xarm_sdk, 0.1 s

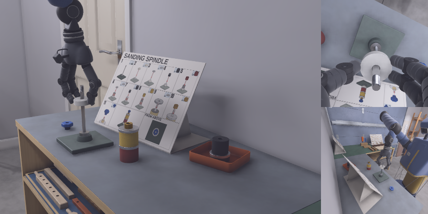R 616 147 158, 9 8 -99, -66 75 0, 48, tips 0 -35 176, 15 36 178, -15 36 178. Base. Camera 593 -1005 425, 22 94 -26, 97 -23 1
arm.set_servo_cartesian([616.0, 147.3, 158.3, -179.8, 7.0, -138.5])
arm.set_gripper_position(269)
arm.move_thumb(0.0, -35.0, 176.3)
arm.move_index(15.2, 35.7, 177.7)
arm.move_middle(-15.2, 35.7, 177.9)
base.move(0.0, 0.0, 0.0)

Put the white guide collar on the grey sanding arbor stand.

arm.set_servo_cartesian([616.2, 146.3, 128.8, -179.9, 16.0, -138.5])
arm.set_gripper_position(185)
arm.move_thumb(0.0, -27.9, 174.8)
arm.move_index(15.2, 29.9, 176.7)
arm.move_middle(-15.2, 30.1, 177.2)
